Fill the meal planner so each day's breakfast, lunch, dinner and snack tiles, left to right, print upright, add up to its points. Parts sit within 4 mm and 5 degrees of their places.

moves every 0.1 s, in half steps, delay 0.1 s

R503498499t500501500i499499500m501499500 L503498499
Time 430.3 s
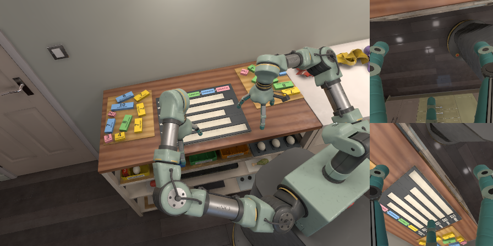C552 R556691408500600500415500447142t500418647i571541647m429541647e617653436 L477687371500600500585500553142t500582647i571459647m429459647e474656306

Ri496498501m504498501
Rt500505501i483490505m517490505
Rt500506501i483490505m517490505
Rt500506501i483490504m517490504
Rt500506501i483490502m517490502
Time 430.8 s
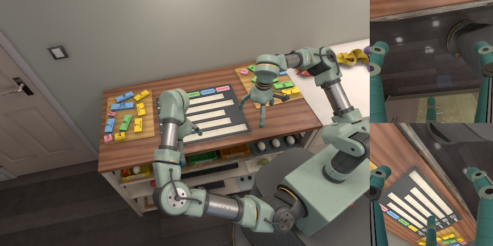C552 R556691408500600500415500447126t500422647i558534651m442534651e617653435 L476687371500600500585500553142t500582647i571459647m429459647e474656306

Rt500506501i483490501m517490501
Rt500506501i483490500m517490500
Rt500506500i483490498m517490498
Rt500506499i483491497m517491497
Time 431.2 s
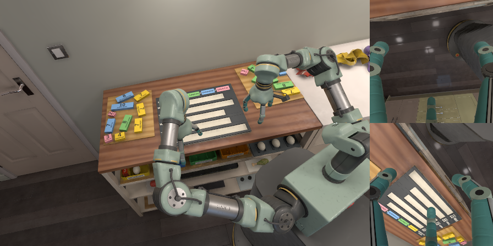C552 R556691408500600500415500447091t500430649i539522653m461522653e617653435 L476687371500600500585500553142t500582647i571459647m429459647e474656306

Rt500508499i487493497m513493497
Rt500510499i490494496m510494496
Rt500511499i493496497m507496497
Rt500508499
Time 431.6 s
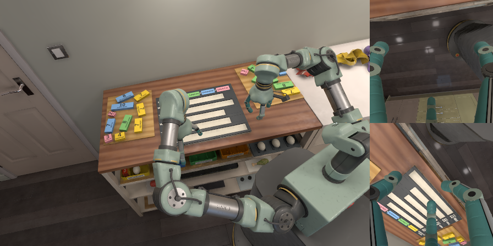C552 R556691408500600500415500447062t500438648i523514650m477514650e617653435 L476687371500600500585500553142t500582647i571459647m429459647e474656306

Ri498499499m502499499
hold
R506496499
R507496497
hold
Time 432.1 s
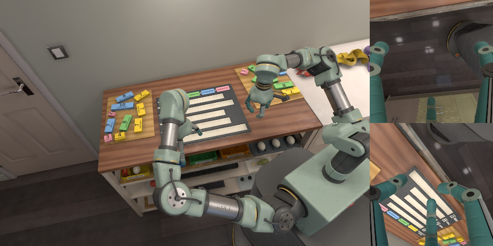C552 R556691408500600500415500447047t500447647i518511647m482511647e617653435 L476687371500600500585500553142t500582647i571459647m429459647e474656306

hold
hold
B500500501
B501499508
B503496520
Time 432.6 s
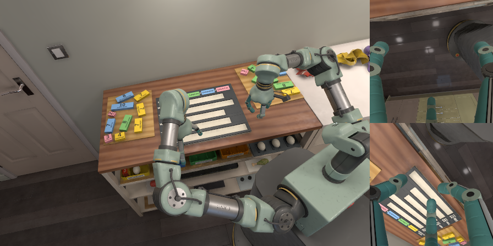C552 R556690408500600500415500447047t500447647i518511647m482511647e617653435 L476687370500600500585500553142t500582647i571459647m429459647e474656306

B506494535
L504496500 B508492547
R503498502 B510490557
B511488566
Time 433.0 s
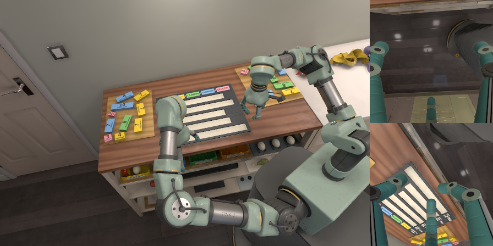C552 R549690406500600500421500439047t500447647i518511647m482511647e608653439 L474687361500600500579500561142t500582647i571459647m429459647e477656297

B512488572
B512488575
B513487576
B512487574
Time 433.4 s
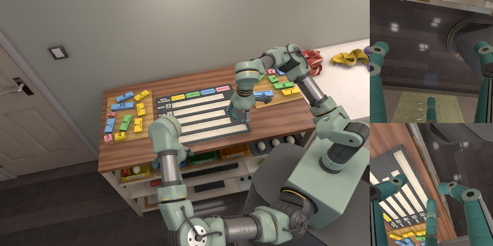C552 R535690401500600500435500424047t500447647i518511647m482511647e585652445 L471687341500600500565500576142t500582647i571459647m429459647e487656278

B511489569
B510490561
B509491551
B507493540
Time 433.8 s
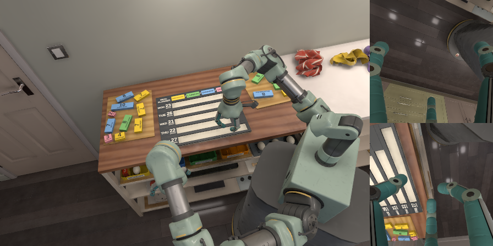C552 R524690393500600500450500413047t500447647i518511647m482511647e563652445 L471687322500600500550500587142t500582647i571459647m429459647e501656262

B504495527
B502498514
hold
hold
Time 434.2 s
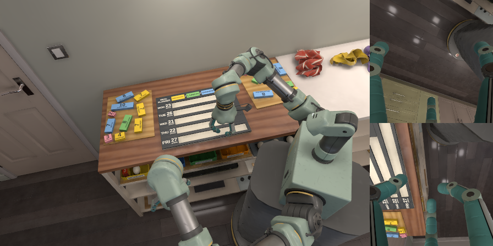C552 R518690387500600500460500408047t500447647i518511647m482511647e553652444 L473687311500600500540500592142t500582647i571459647m429459647e508656256

hold
hold
R508500514
R517502527
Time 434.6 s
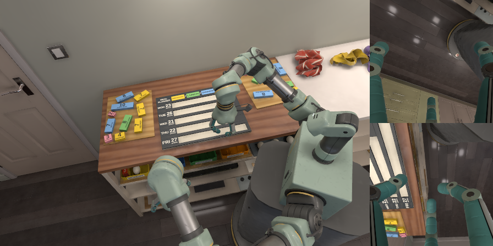C552 R518690387500600500460500408047t500447647i518511647m482511647e553652444 L473687311500600500540500592142t500582647i571459647m429459647e507656256

R527508552
R538512575
R550518601
R560522619
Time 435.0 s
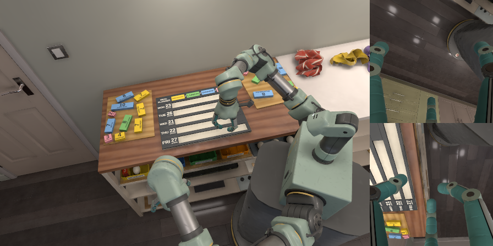C552 R522692395500600500460500408047t500447647i518511647m482511647e558654452 L473687311500600500540500592142t500582647i571459647m429459647e507656256

R564528629
R566532630
R564536629500502500500
R564538629
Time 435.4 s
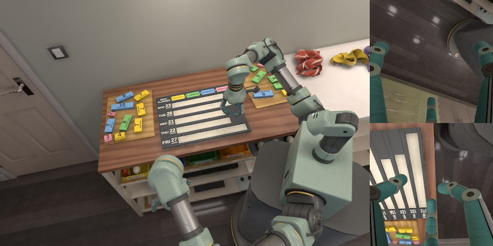C552 R533697419500600499460499408047t500447647i518511647m482511647e575660470 L474687311500600500540500592142t500582647i571459647m429459647e507656256

R564540629
R564542629
R564544629
R564546629
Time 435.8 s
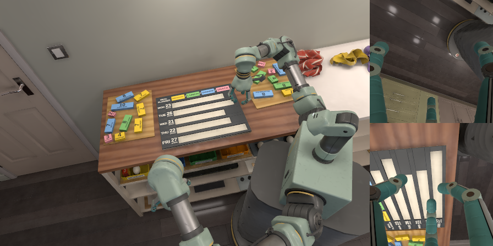C552 R544705443500600499459499409047t500447647i518511647m482511647e598669483 L474687311500600500540500592142t500582647i571459647m429459647e507656256

R562548628503502499500
R562548628
R562548628
R561548629
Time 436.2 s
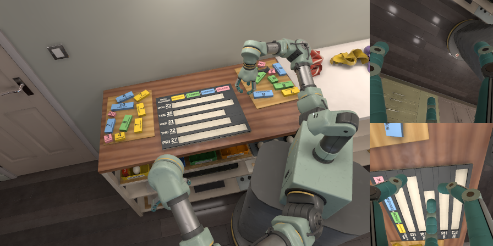C552 R555714465500600499459499409047t500447647i518511647m482511647e619679488 L474687311500600500540500592142t500582647i571459647m429459647e507656256

R561548629
R562546628
R562544628
R561542629
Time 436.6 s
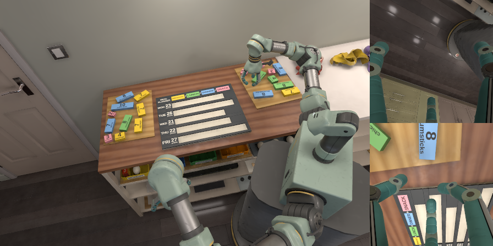C552 R568725492500600499458499409047t500447647i518511647m482511647e634689488 L474687311500600500540500592142t500582647i571459647m429459647e507656256

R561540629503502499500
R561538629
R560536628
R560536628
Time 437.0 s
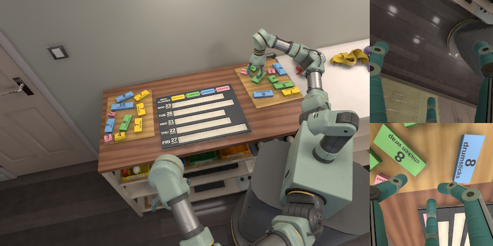C552 R579733517500600499458499409047t500447647i518511647m482511647e640695488 L474687311500600500540500592142t500582647i571459647m429459647e507656256

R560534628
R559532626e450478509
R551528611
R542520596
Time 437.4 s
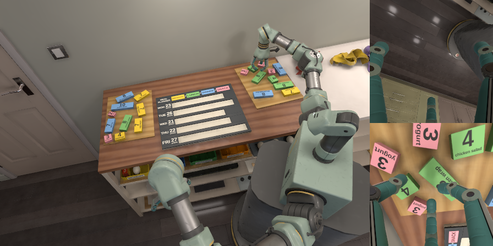C552 R591741541500600498458498409047t500447647i518511647m482511647e636694489 L474687311500600500540500592142t500582647i571459647m429459647e507656256

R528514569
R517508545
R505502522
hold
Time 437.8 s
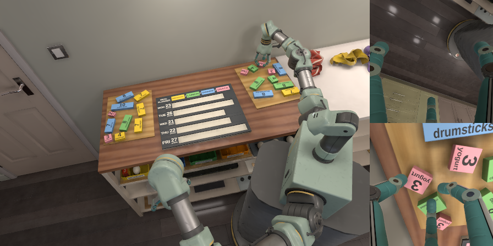C552 R598746556500600499458499409047t500447647i518511647m482511647e622691490 L474687311500600500540500592142t500582647i571459647m429459647e507656256

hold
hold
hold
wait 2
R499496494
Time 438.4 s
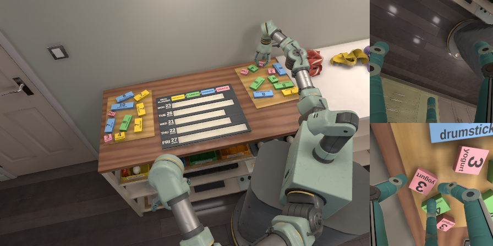C552 R598746557500600500458500409047t500447647i518511647m482511647e620691490 L474687311500600500540500592142t500582647i571459647m429459647e507656256

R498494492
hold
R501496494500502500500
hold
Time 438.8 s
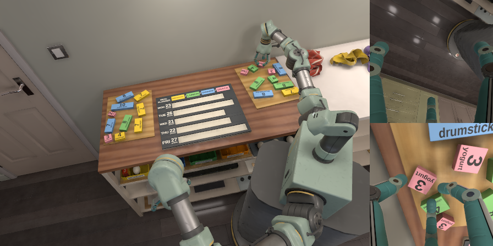C552 R598746557500600500458500409047t500447647i518511647m482511647e621691490 L474687311500600500540500592142t500582647i571459647m429459647e507656256

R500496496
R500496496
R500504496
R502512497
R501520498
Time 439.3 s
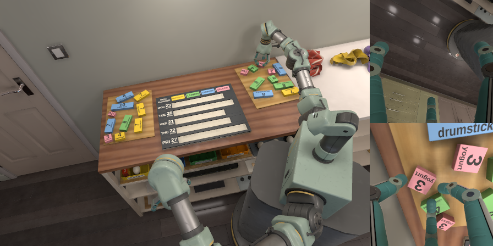C552 R598746557500600500457500410047t500447647i518511647m482511647e621692490 L474687311500600500540500592142t500582647i571459647m429459647e507656256

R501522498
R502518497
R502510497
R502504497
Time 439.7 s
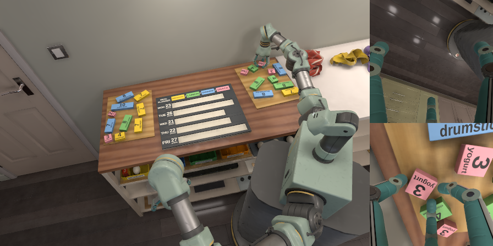C552 R598750557500600500457500410047t500447647i518511647m482511647e621694491 L474687311500600500540500592142t500582647i571459647m429459647e507656256

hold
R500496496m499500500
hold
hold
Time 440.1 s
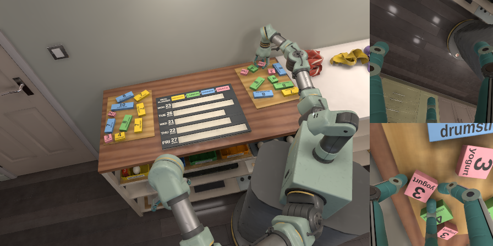C552 R598752557500600500457500410047t500447647i518511647m482510647e621694491 L474687311500600500540500592142t500582647i571459647m429459647e507656256

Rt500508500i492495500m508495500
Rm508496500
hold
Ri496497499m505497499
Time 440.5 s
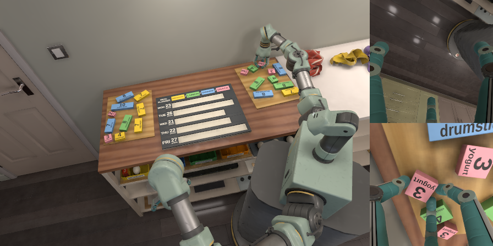C552 R598751557500600500457500410036t500453647i513508648m487508647e621694491 L474687311500600500540500592142t500582647i571459647m429459647e507656256

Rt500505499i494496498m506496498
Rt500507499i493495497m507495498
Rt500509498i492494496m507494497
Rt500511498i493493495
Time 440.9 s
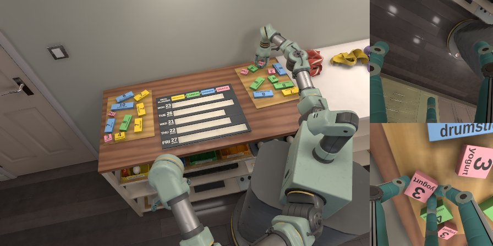C552 R598751557500600500457500410031t500453647i510507647m491506647e621694491 L474687311500600500540500592142t500582647i571459647m429459647e507656256

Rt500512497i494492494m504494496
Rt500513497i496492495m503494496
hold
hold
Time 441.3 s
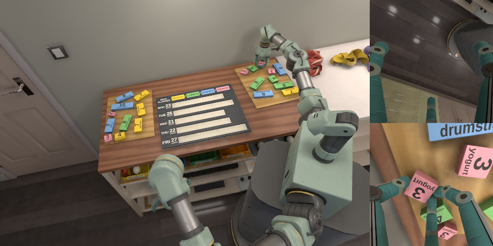C552 R598751557500600500457500410029t500454646i509506646m491506646e621694491 L474687311500600500540500592142t500582647i571459647m429459647e507656256

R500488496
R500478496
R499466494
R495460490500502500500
